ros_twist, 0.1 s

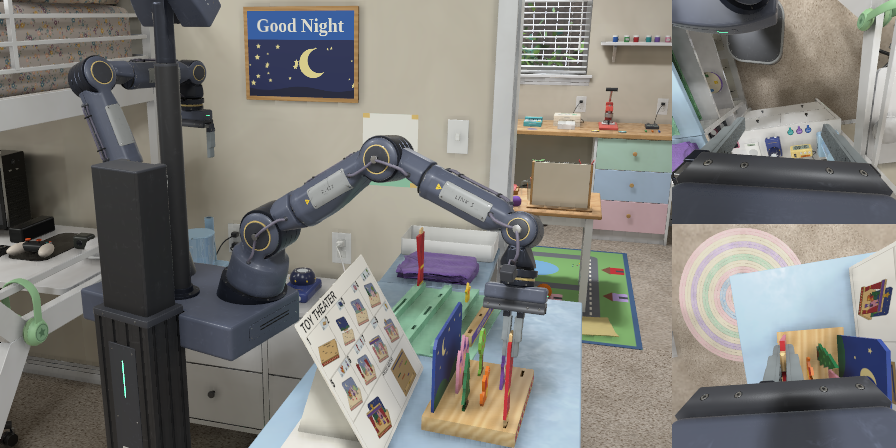R 0 -790 187, -29 -5 -95, -17 99 0, 5. L 351 273 411, 0 0 -100, 0 100 0, 110. Base. Camera -1258 -1175 789, 82 50 -27, 52 -86 0

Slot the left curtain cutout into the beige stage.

right_twist: {linear: {x: 0.002, y: 0.002, z: -0.026}, angular: {x: 0.00, y: 0.00, z: 0.00}}
right_gripper: {position: 0.000}
left_twist: {linear: {x: 0.000, y: 0.000, z: 0.000}, angular: {x: 0.00, y: 0.00, z: 0.00}}
left_gripper: {position: 0.110}
cmd_vel: {linear: {x: 0.000, y: 0.000}, angular: {z: 0.00}}
